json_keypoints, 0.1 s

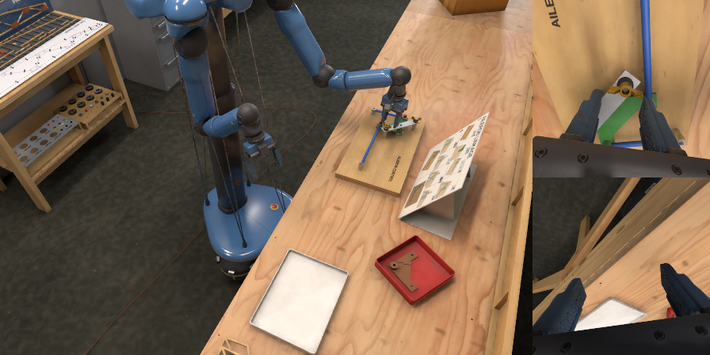R 411 -215 169, 35 0 -94, 28 95 11, 94. L 566 363 112, 0 0 -100, -100 0 0, 48. Base. Camera 1172 -944 1286, -49 46 -74, 72 70 -3
{"right": {"points": [368.9, -215.4, 280.9, 395.2, -269.8, 162.6, 427.3, -161.1, 174.6]}, "left": {"points": [565.9, 363.7, 232.2, 532.4, 363.1, 112.1, 600.1, 363.4, 112.2]}, "base": [0.0, 0.0, 0.000]}

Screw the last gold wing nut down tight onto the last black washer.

{"right": {"points": [369.1, -214.7, 280.9, 395.4, -269.2, 162.6, 427.5, -160.4, 174.6]}, "left": {"points": [594.6, 377.0, 233.8, 561.0, 376.1, 113.7, 628.7, 377.0, 113.9]}, "base": [0.0, 0.1, 0.000]}
